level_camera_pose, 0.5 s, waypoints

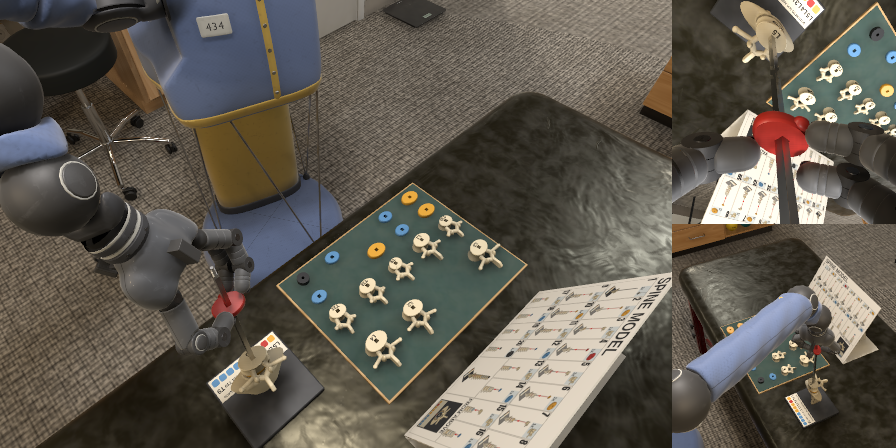R -147 539 285, 43 90 5, 11 -11 99, 27, tips 0 -28 159, 15 24 161, -15 20 158. Base. Camera 1551, -2 79 61, 100 3 0
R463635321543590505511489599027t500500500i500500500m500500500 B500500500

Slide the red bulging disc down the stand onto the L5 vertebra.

R463663322545589506511488599011t500505498i500495498m500498500
